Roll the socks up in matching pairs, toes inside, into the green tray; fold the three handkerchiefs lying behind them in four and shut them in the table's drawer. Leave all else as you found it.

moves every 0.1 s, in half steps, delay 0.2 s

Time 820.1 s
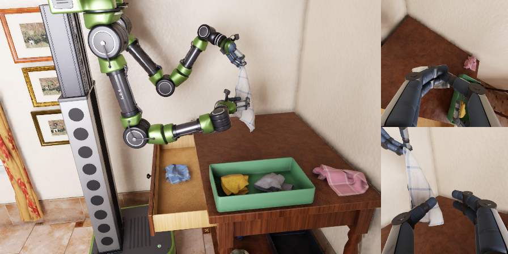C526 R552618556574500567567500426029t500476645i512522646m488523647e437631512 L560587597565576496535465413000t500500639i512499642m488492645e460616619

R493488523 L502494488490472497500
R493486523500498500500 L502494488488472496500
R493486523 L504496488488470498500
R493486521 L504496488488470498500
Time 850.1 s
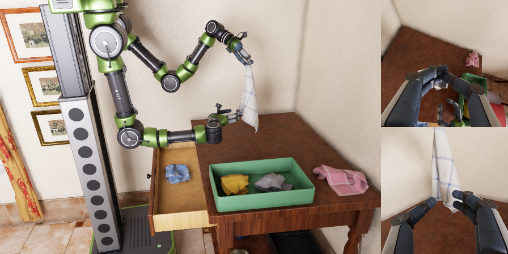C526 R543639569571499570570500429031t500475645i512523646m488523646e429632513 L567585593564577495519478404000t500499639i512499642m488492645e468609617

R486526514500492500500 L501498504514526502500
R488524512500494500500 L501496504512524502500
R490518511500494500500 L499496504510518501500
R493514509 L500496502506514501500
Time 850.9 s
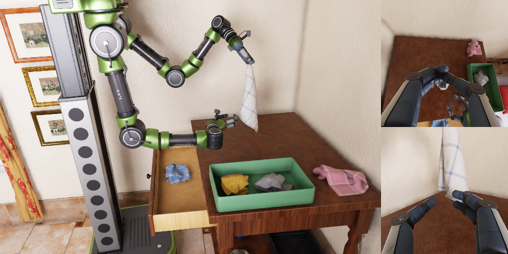C526 R540646573566499575575500434031t500475645i512523646m488523646e431632514 L568585594560579489495490401000t500499639i512499642m488492645e474604620

hold
hold
hold
R498498500
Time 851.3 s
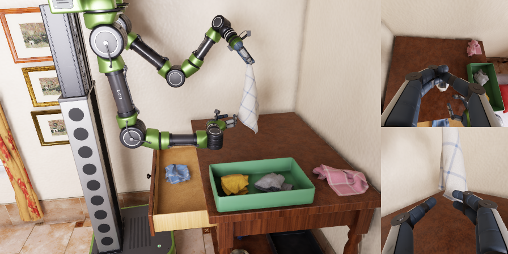C526 R540646573566499576576500434031t500475645i512523646m488523646e432632514 L568585594560579489495490401000t500499639i512499642m488492645e474604620

hold
hold
hold
hold
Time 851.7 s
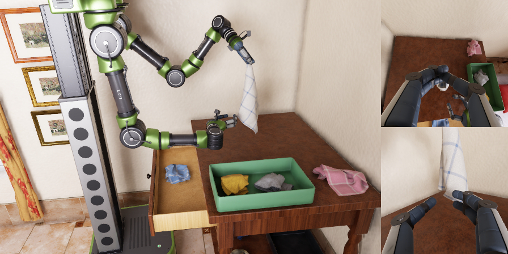C526 R540646573566499576576500434031t500475645i512523646m488523646e432632514 L568585594560579489495490401000t500499639i512499642m488492645e474604620

hold
hold
hold
hold
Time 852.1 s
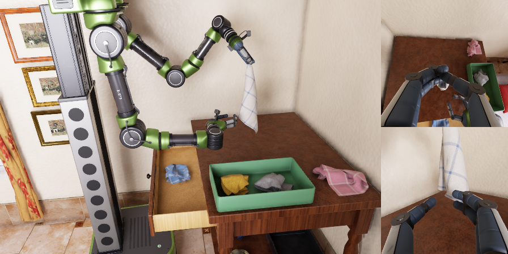C526 R540646573566499576576500434031t500475645i512523646m488523646e432632514 L568585594560579489495490401000t500499639i512499642m488492645e474604620

hold
hold
hold
hold
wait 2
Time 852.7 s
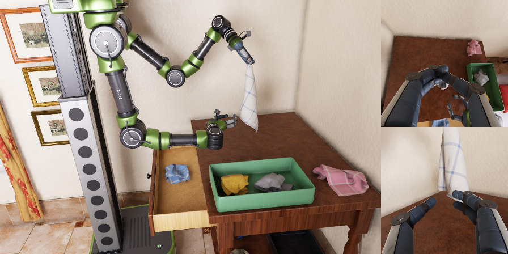C526 R540646573566499576576500434031t500475645i512523646m488523646e432632514 L568585594560579489495490401000t500499639i512499642m488492645e474604620

hold
hold
hold
hold
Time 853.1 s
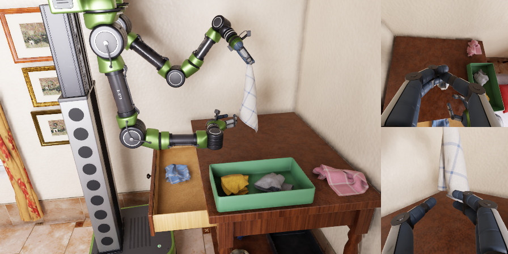C526 R540646573566499576576500434031t500475645i512523646m488523646e432632514 L568585594560579489495490401000t500499639i512499642m488492645e474604620

hold
hold
hold
hold
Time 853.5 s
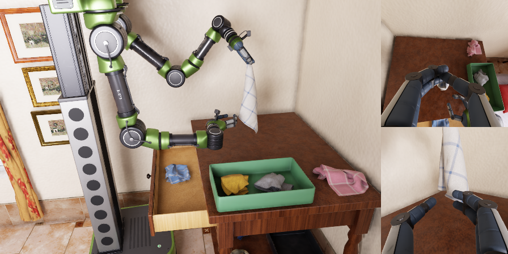C526 R540646573566499576576500434031t500475645i512523646m488523646e432632514 L568585594560579489495490401000t500499639i512499642m488492645e474604620

hold
hold
hold
L498500502498498500500
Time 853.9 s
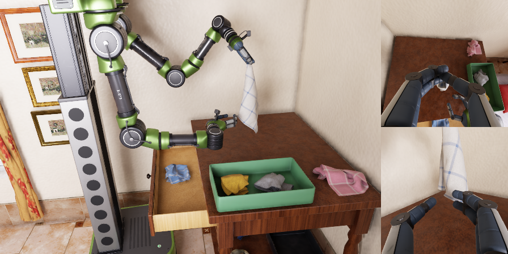C526 R540646573566499576576500434031t500475645i512523646m488523646e432632514 L568585594560579489495490401000t500499639i512499642m488492645e474604620

L496500501496492499500
L496500501494488499500
L494498501492482499500
L496496501490478499500
L496498501488476498500
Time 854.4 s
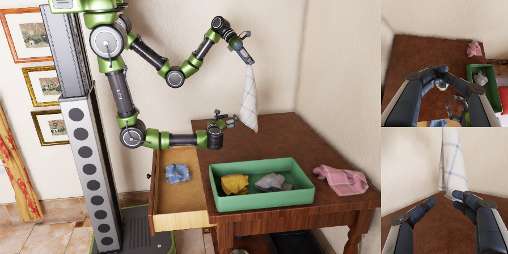C526 R540646573566499576576500434031t500475645i512523646m488523646e432632514 L568585594561579490498488401000t500499639i512499642m488492645e474604620

L496498501486474500500
L494500501486474500500
L494498501486474498500
L494498501488474498500
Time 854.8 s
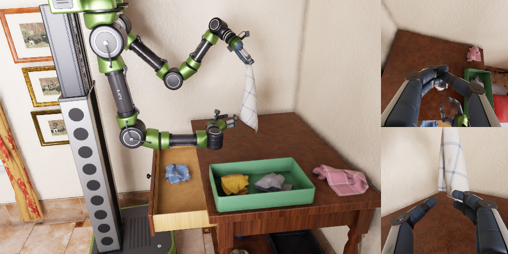C526 R540646573566499576576500434031t500475645i512523646m488523646e432632514 L567585594562578493511482402000t500499639i512499642m488492645e471606619

L494498501488474498500
L494498501486474498500
L494498501486474498500
L495498503486474498500
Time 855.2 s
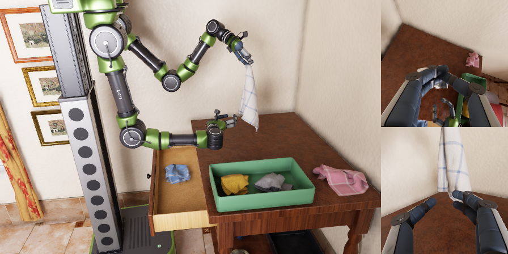C526 R540646573566499576576500434031t500475645i512523646m488523646e432632514 L567585594563577496524475406000t500499639i512499642m488492645e469609618

L496500501488474498500
L496498501488474498500
L494498501488476498500
L494498501488476498500
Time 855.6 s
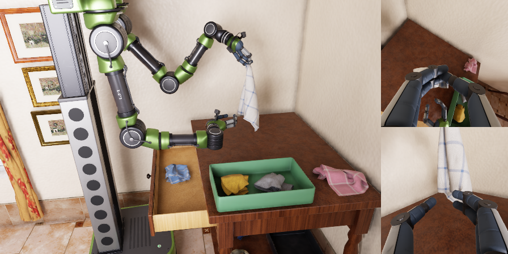C526 R540646573566499576576500434031t500475645i512523646m488523646e432632514 L567585595564577499537468413000t500499639i512499642m488492645e466611617

L494498501490480499500
L496498501492484499500
hold
hold
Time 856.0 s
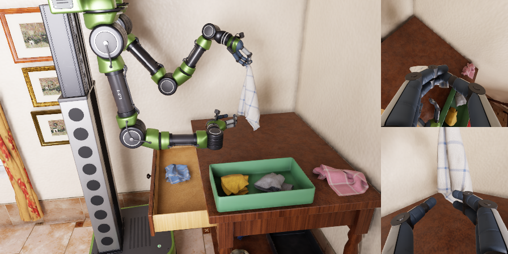C526 R540646573566499576576500434031t500475645i512523646m488523646e432632514 L566585595564577503547463420000t500499639i512499642m488492645e464612615

L498498500498498500500
hold
hold
hold
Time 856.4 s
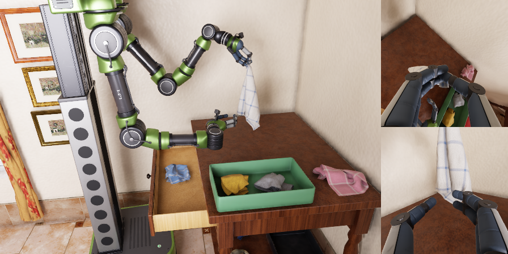C526 R540646573566499576576500434031t500475645i512523646m488523646e432632514 L566585595564576503549462422000t500499639i512499642m488492645e464613615

hold
hold
hold
hold
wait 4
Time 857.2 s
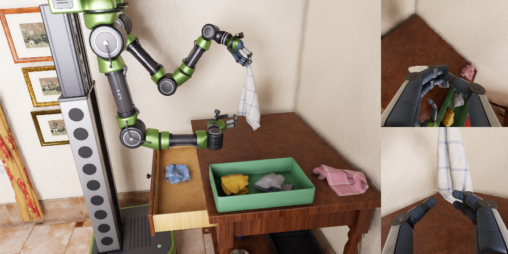C526 R540646573566499576576500434031t500475645i512523646m488523646e432632514 L566585595564577503549462422000t500499639i512499642m488492645e464613615

hold
hold
hold
hold
